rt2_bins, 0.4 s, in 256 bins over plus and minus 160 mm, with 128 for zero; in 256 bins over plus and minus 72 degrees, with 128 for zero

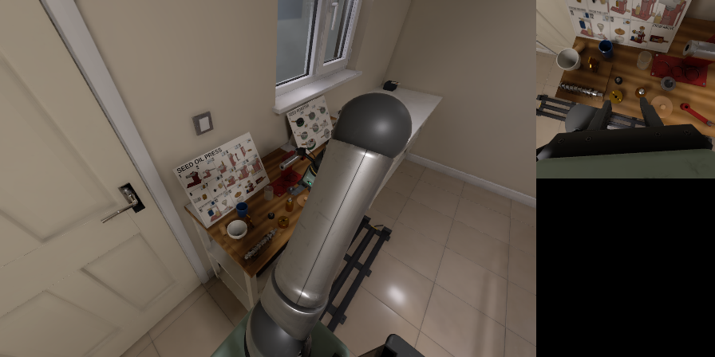R 289 -410 1034, 45 15 -88, 30 -95 0, 50. Base. Head -47 42. Camera -11 89 1597, 50 -54 -67, -73 -68 0

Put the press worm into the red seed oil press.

0 134 174 89 129 124 173 148 128 128 128 128 128
